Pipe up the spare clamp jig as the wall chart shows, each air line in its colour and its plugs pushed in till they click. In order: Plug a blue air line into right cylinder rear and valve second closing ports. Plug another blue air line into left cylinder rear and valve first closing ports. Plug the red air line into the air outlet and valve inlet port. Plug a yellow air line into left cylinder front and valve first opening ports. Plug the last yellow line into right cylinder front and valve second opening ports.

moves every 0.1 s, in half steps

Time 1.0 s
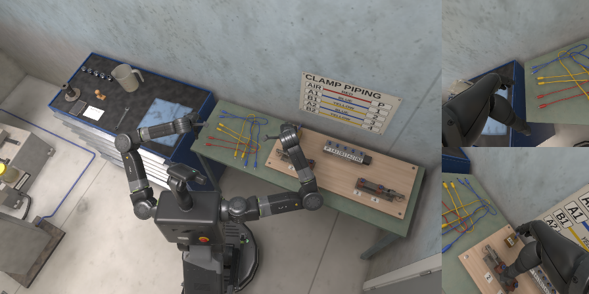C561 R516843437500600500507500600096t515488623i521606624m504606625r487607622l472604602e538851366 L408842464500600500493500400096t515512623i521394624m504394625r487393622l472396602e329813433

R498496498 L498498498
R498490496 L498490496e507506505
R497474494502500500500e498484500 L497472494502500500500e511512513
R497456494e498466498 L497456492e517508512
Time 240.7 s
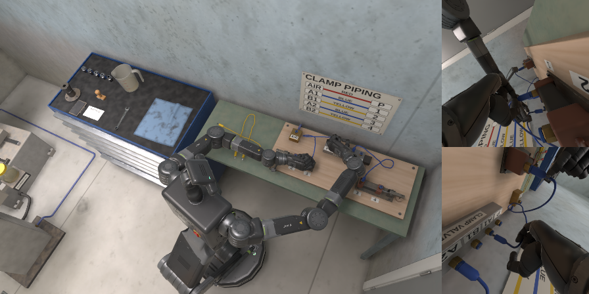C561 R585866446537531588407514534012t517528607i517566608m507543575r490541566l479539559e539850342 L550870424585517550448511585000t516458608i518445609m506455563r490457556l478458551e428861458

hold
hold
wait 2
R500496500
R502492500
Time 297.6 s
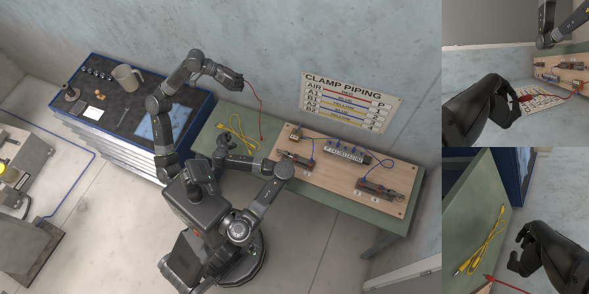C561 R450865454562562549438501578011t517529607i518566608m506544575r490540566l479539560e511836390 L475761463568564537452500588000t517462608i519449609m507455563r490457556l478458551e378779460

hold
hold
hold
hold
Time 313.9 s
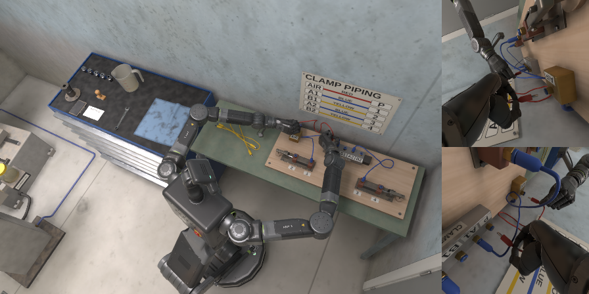C561 R579864450563532571423520560000t518538606i519551608m506545562r490543556l478542551e542835330 L538865470581533548447510584000t517462607i519449608m507455563r490457556l478458551e411829474

Ri503484488 L496498496
hold
hold
hold
hold
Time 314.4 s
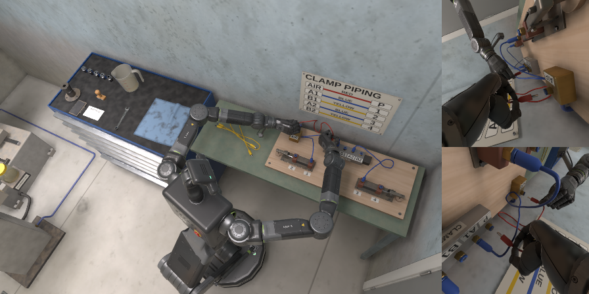C561 R578864450563532571423520560000t518538606i520551608m506545562r490543556l478542551e542835330 L538865470581533548447510584000t517462607i519449608m507455563r490457556l478458551e412829474

R494496503 L494498499
hold
L494496499
Rt502516490i503485489
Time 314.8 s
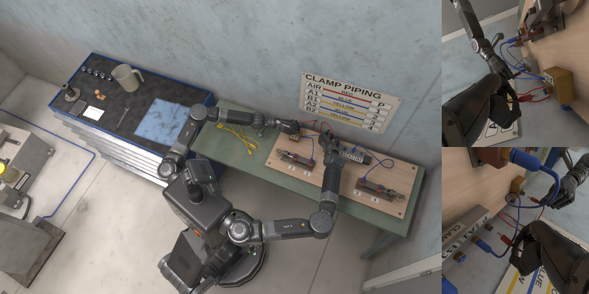C561 R578864450563532571423520560000t518538606i520551608m506545562r490543556l478542551e542835330 L538865470581533548447510584000t517462607i519449608m507455563r490457556l478458551e411829474

Rt501511494i502489493r500501499l500500499
Rr500500499
hold
hold
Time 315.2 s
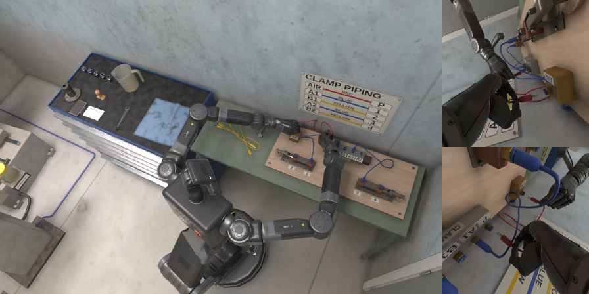C561 R578864450563532571423520560000t518538607i519551608m507545562r490543555l478542550e542835330 L538865470581533548447510584000t517462607i519449608m507455563r490457556l478458551e411828474

Rt501512493 L499502492492500501500e496550504
L498508496488500503500e490588505
Ri503488492l500500501 L495512507490498503500t502486492i503512492e490572501
Rt502513492 L494508505t502487492i503511492e496532498
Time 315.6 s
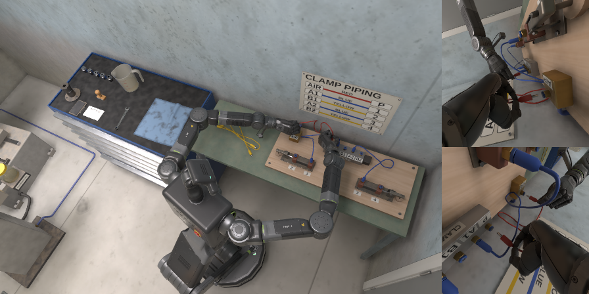C561 R578864450563532571423520560000t518538607i519551608m507545562r490543555l478542550e542835330 L538866470581537546446513583000t517463607i519449608m507455563r490457556l478458551e410840475

Ri503487491 L496508496e500516498
Rt502514492 L496508496e500512500
Rt502514491 L496506498e502512500
Rt502515491i503486490 L496508498e502512498
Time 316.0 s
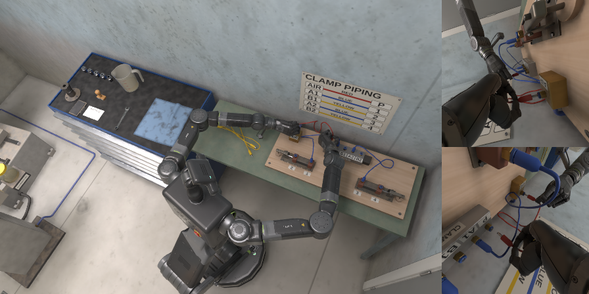C561 R578864450563532571423520560000t518538607i519551608m507545562r490543555l478542551e542835330 L538869470581537546446514583000t517463607i519449608m507455563r490457556l478458551e409843475

L498506498e502510498
Rt502516490 L498506496e502512498
Ri503485489 L496510498t502486492i503512492e502514498
L496512498t502484490i503514490e502514498
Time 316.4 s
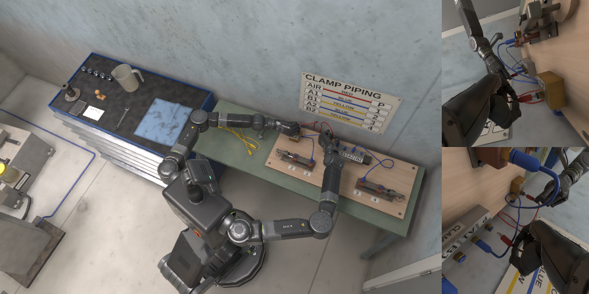C561 R578864450563532571423520560000t518538607i519551608m506545562r490543555l478542551e542835330 L538870470581537546446514583000t517462607i519449608m507455563r490457556l478458551e410844474

Rt502517489i503484488 L496518498t503482488i504516488e502520496
L498522498t503480487i504517487e502520496
L498522498t504478485i505519485e502520496
L496528498t504476483i505520483e502522496
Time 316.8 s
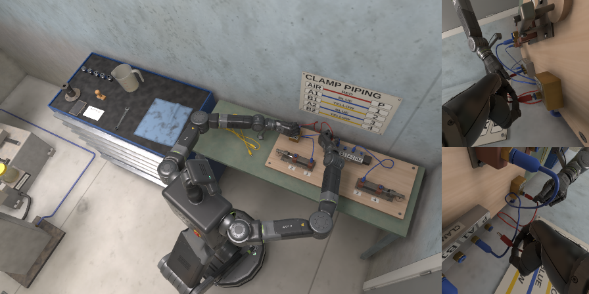C561 R578864450563532571423520560000t518538607i520551608m506545562r490543555l478542551e542835330 L538871470581536546446514583000t517462607i519449608m507455563r490457556l478458551e410847474

L496532498e500524496
R498498502t502516490i503485489l501500500 L496534498e500526496
Rt501511494i502489493l501500499 L496530498e500520496
Le500516496
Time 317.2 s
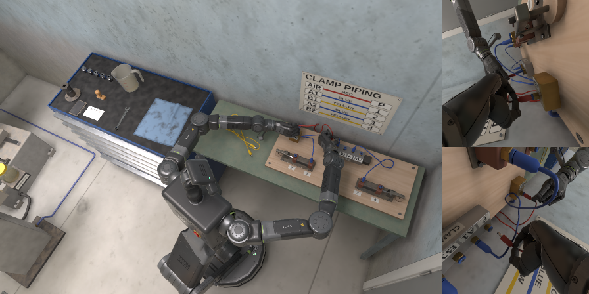C561 R578864450563532571423520560000t518538607i519551608m506545562r490543555l478542551e542835330 L538873470581535546446515583000t517462607i519449608m507455563r490457556l478458551e410849473

hold
hold
Rt501512493l500500501
R498500502500500496500i503488492
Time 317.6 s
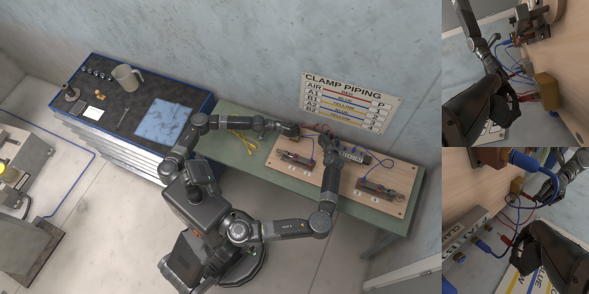C561 R578864450563532571423520560000t518538607i519551608m507545562r490543555l478542550e542835330 L538873470581535546446515583000t517462607i519449608m507455563r490457556l478458551e410849473

R496502502501500490500t502513492
R494506503500500484500i503487491
R494508503498500482500t502514492
R496508504499500486500t502514491
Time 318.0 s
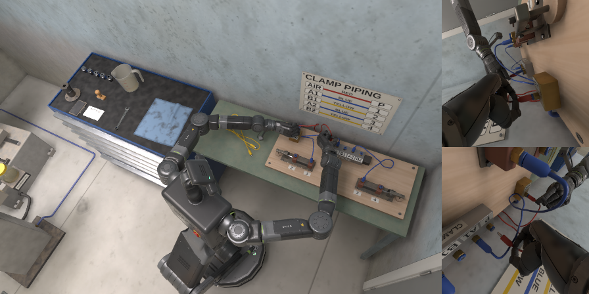C561 R577865450566525571425528560000t518538607i519551608m507545562r490543555l478542551e542834330 L538873470581535546446515583000t517462607i519449608m507455563r490457556l478458551e410849473

R498510504t502515491i503486490
R498512502
R498510500t502515490
R500508500t502516490i503485489
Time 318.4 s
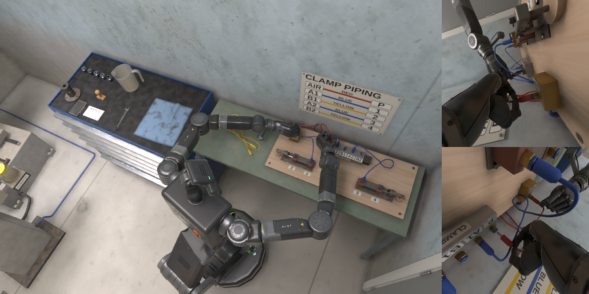C561 R577868451567523571426530560000t518538607i519551608m506545562r490543555l478542551e542835330 L538873470581535546446515583000t517462607i519449608m507455563r490457556l478458551e410849473

R500508502
R500510502
R498508502
R500508502
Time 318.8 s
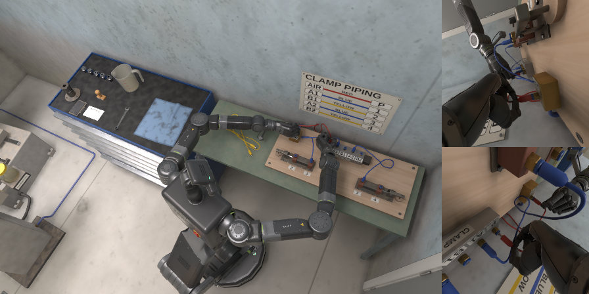C561 R577869451567523571426530560000t518538607i519551608m506545562r490543555l478542551e542836330 L538873470581535546446515583000t517462607i519449608m507455563r490457556l478458551e410849473

R500512500t501512493i502488492l500500499
R500514500t501513492
R500520500t502515491i503486490l501500500
R500524502t502517489i503484488
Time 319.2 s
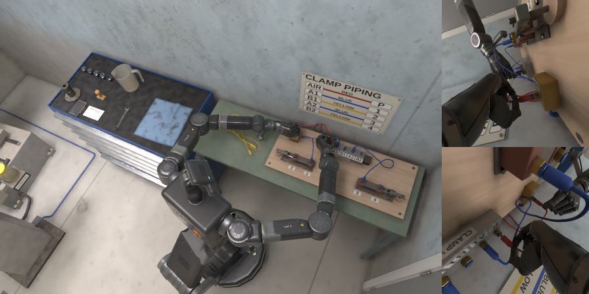C561 R577871451567523571426530560000t518538607i520551608m506545562r490543555l478542550e542838330 L538873470581535546446515583000t517462607i519449608m507455563r490457556l478458551e410849473

R500524502t503519487i504482486
R500528500t503521485i505481484
R500532500t503522485i505480484
R500534500 Li505521483
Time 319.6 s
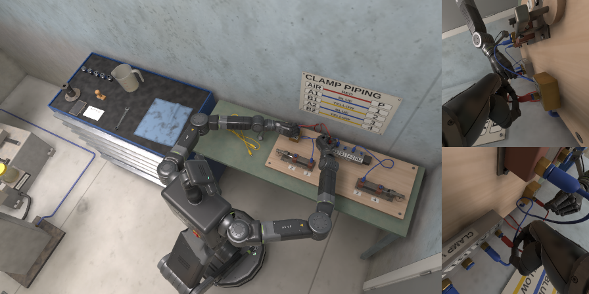C561 R577872451567522571426530560000t518538606i519551608m507545562r490543555l478542551e542840331 L538873470581535546446515583000t517461607i519449608m507455563r490457556l478458551e410849473

hold
hold
R500516500 L498520498e498498502
R500506500498500500500 L498510498500500502500e498486504
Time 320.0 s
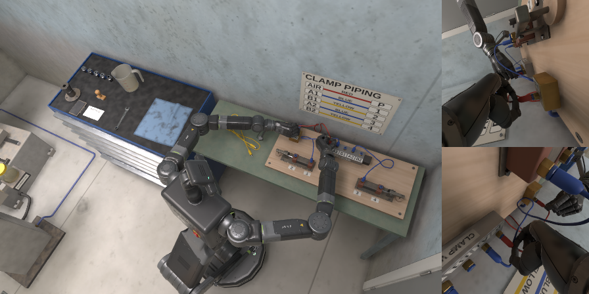C561 R577873451567522571426530560000t518538606i519551608m507545562r490543555l478542551e542840331 L538873470581535546446515583000t517462608i519449608m507455563r490457556l478458551e410849473

R500496500500500500500 L498500498500500500500e498474504
R500488500502500500500 L498492498e500468504
R498488500 L496490498500500498500e500478502
L496490498t504478484i505519484e500490502
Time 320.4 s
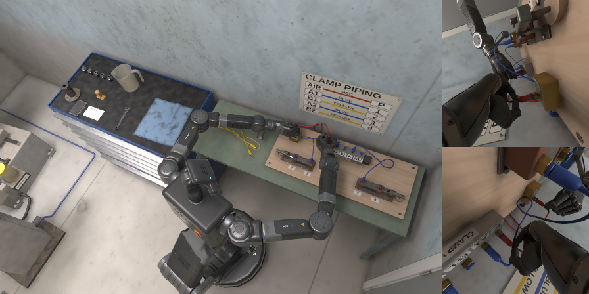C561 R577872451567523571426529560000t518538606i519551608m507545562r490543555l478542551e542839330 L538872470581536546446515583000t517462608i519449608m507455563r490457556l478458551e410843474

Rt503520487i504482486 Lt503482488i504516488m500499499r499499499e500498500
Rt503522485i505480484 Lt503483489i504515489e502502500
Lt503481487i504517487e502502498
Lt504479485i505518485e502504498
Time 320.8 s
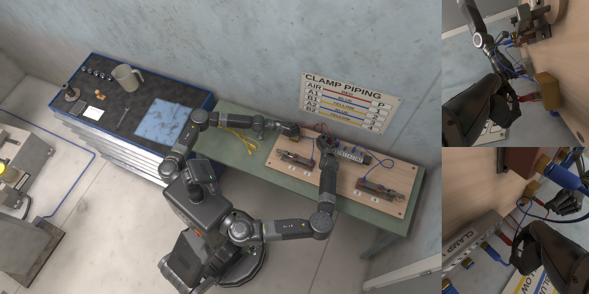C561 R577872451567522571426529560000t518539606i519551608m507545562r490543555l478542551e542838330 L538872470581535546446515583000t517462608i519449608m507454562r490456555l478458551e409843475

Lt504477483i505520483m500501501e502504498
Li505521482r500501500e502506498
Le502504500
Le502504500
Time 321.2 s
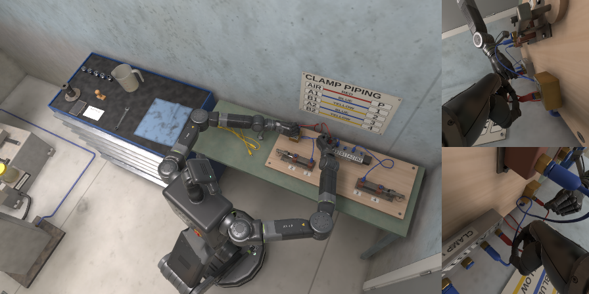C561 R577872451567522571426529560000t518539606i519551608m507545562r490543555l478542551e542838330 L538872470581535546446515583000t517462608i519449608m507455563r490457556l478458551e409843474

Le502504498
Le502504498
Le502506498
Le502506500
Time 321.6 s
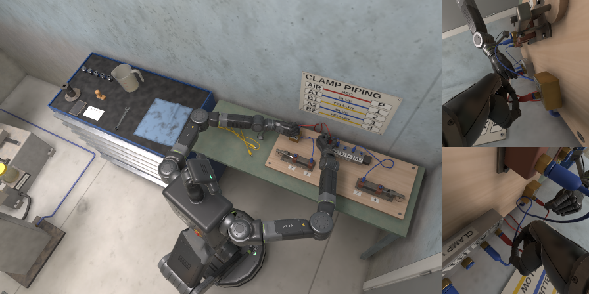C561 R577872451567522571426529561000t518539606i519551608m507545562r490543555l478542551e542838330 L538872470581535546446515583000t517462608i519449608m507455563r490457556l478458551e409843474

Le502504500
L496496496
hold
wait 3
Rt503517488i504485488m500500502r500499502l500499501 Lt503481487i504516487m500500502r500500502l500501501
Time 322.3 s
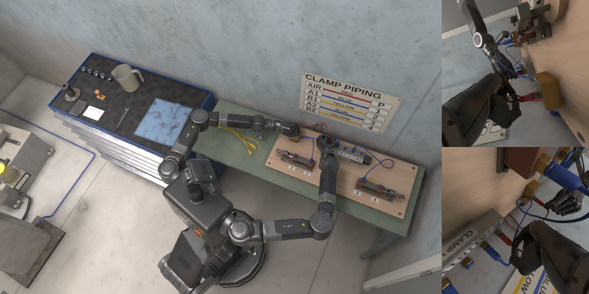C561 R577872451567522571426529561000t518538606i519551608m507545562r490543555l478542551e542838330 L538872470581535546446515583000t517462608i519449608m507455563r490457556l478458551e409843475

Rt501506495i501498495m500500504r500499504l501498505 Lt502494494i501503494m500501506r501503503l501503503
Rt500495499i499510499m500499510r500498508l500499505 Lt501505499i499491499m500501509r500502506l501502507
Rt500492500i499512500m500499506r500499505l501498507 Lt501508500i499488499m500501505r500502508l501502507
R494496499t499490502i498511501 Lt500509501i498487501
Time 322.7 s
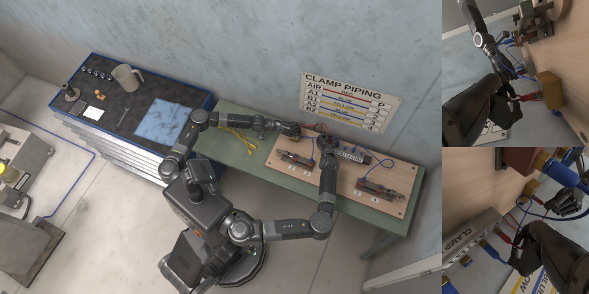C561 R577870451567521571426529561004t518533606i518560607m507544570r490541562l479539557e542838330 L538871470582534546446515583004t518467607i518440607m507457570r490460563l479461558e409843475

Rt499494501i498509501m500500502r500500502 Lt499505500i499493501m499500502r500500504
Rt500499500i499506501m500500504 L496504498t500501499i500499500m499500504l500500501
Rt500501500i499503501r500500502l500500501
Rr500500502 Lt500499500i500502500
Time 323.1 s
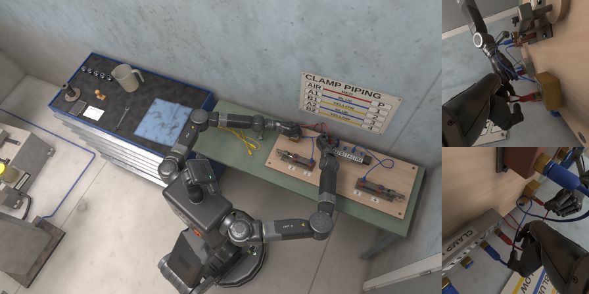C561 R577871451567522571426529560010t518530606i517567608m507543574r490541564l479539559e542839330 L538872470581535546446515583009t518470606i518436607m506457574r490460566l479461559e409843474

Ri500499501 Le502502498
Rr500499501 Le500508498
R494496499t500498500i500501500r500499501 L494496497e498514498
R491496495 L489496495e494518501
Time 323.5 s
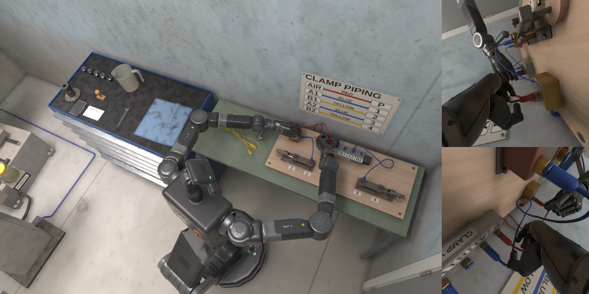C561 R577871451567522571426529560010t518530606i517566608m507544574r490540566l479539560e542838330 L537872470581535546446515583008t518469606i518437608m506457574r490460566l478461559e409844474

R487486489 L483486490e486522503
R482476482 L474478484
R475458474i500499500 L468460483
R471442469500498502500 L462444482498498500500
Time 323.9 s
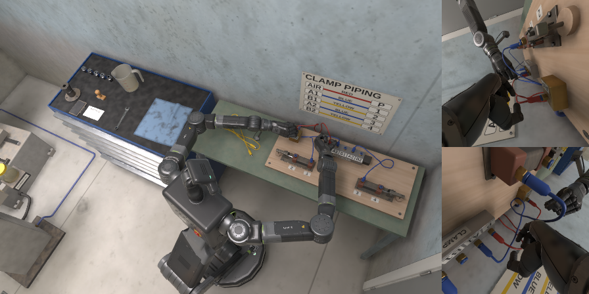C561 R573865447567522571426529560012t517529606i517567608m507544574r490540566l479539560e542833325 L532866467581535546446515583008t518469606i518437608m506457574r490460566l479461559e404850475

R466432463496496504500i500498500 L460436482494496501500
R463430455493494509500e494458456 L458438484490494503500
R459432448487490513500 L459446488485490508500
R454440440484486518500 L457460490477486510500
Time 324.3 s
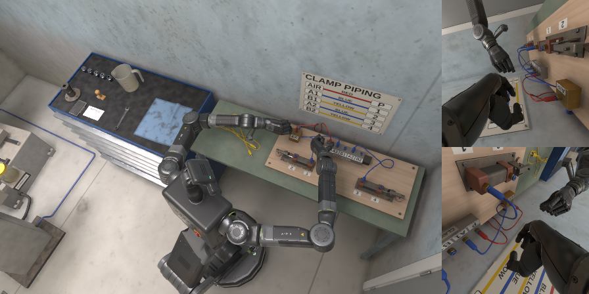C561 R565852436561531573420527554011t518528606i517566608m507544574r490540566l479539560e541824315 L524854464577543548440520578008t518469606i518437608m506457574r490460566l479461559e399851477

R449446435482482520500 L455470492473482511500
R449450431480482520500e490486459 L453474493471482511500e490506501
R447458431478482522500e489484465 L453478495471482511500e482496506
R447466429478480522500e489490467 L453482497471482513500e482492506
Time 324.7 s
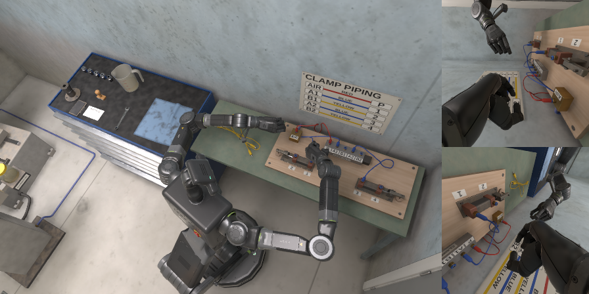C561 R554843421545551574411521540011t518528606i517566608m507544574r490540566l479539560e538821305 L514850463566559546429531563008t518469606i518437608m506457574r490460566l479461559e395851478

R444476425478480524500e489496467 L453488497469482513500e484494504
R444484425478480524500 L455498494469482513500
R442488423478480524500 L455506494471482513500
R442492423478480522500 L455512496471482513500
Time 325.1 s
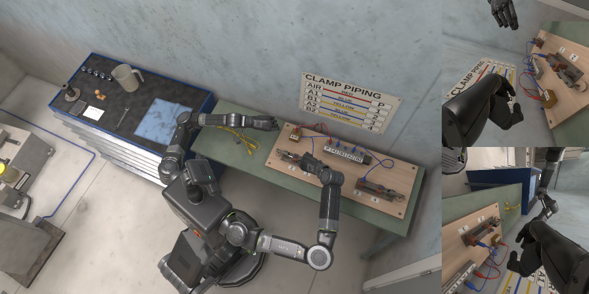C561 R542841405525567570403511524011t518528606i517566608m507544574r490540566l479539560e536822297 L504851461554574539418536546008t518469606i518437608m506457574r490460566l479461559e391851479

R447492429478482520500 L453518497469482513500
R454492438482484520500 L453518495469482513500
R461494454485488515500 L455518496471480513500
R475496470491492511500 L455518496471480513500
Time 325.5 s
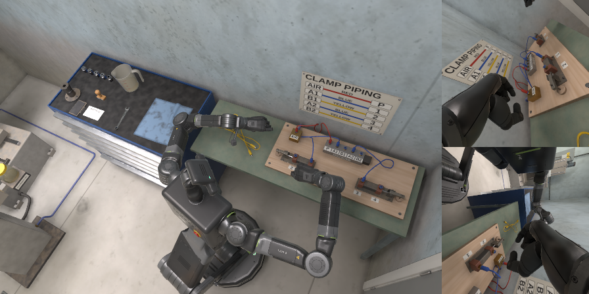C561 R534841393510577563401502514011t518528606i517566608m507544574r490540566l479539560e534823292 L495855460544585529411536528008t518469606i518437608m506457574r490460566l479461559e386853479

R484496483494494505500 L455518496469482513500
L453518497469482513500
L454518499471482513500
L456522498471482513500
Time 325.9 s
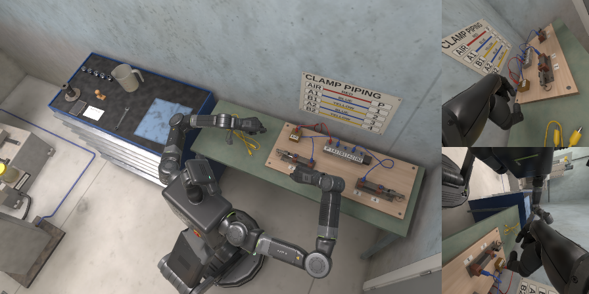C561 R532841391507579562401500511011t518528606i517566608m507544574r490540566l479539560e534824292 L484861459531594512405531505008t518469606i518437608m506457574r490460566l479461559e380854479

L460526498469482513500
L464530498469482513500
L466534499469482513500
L468538499471482513500
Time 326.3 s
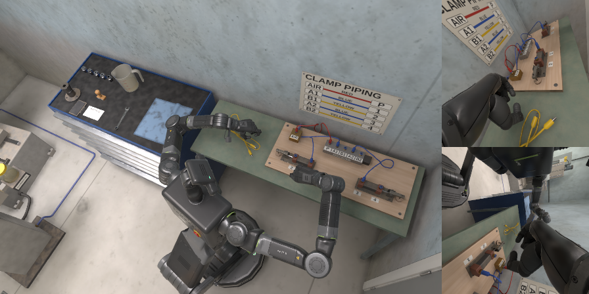C561 R532841391507579561401500511011t518528606i517566608m507544574r490540566l479539560e534824292 L477868458522597494403521486008t518469606i518437608m506457574r490460566l479461559e374857478

L470540501471482513500
L470540501469482513500
L472542501471482511500
L476544498475484510500
